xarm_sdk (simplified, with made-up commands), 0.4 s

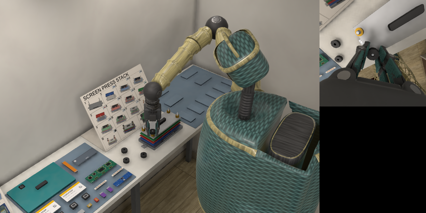R 520 -121 101, 0 0 -100, -83 -56 0, 27. Base. Camera -268 1083 1306, 43 -68 -59, -85 -53 1
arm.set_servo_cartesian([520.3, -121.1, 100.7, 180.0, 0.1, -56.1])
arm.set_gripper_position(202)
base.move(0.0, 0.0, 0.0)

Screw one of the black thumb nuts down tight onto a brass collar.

arm.set_servo_cartesian([521.3, -121.0, 102.5, 179.5, 0.0, -57.6])
arm.set_gripper_position(295)
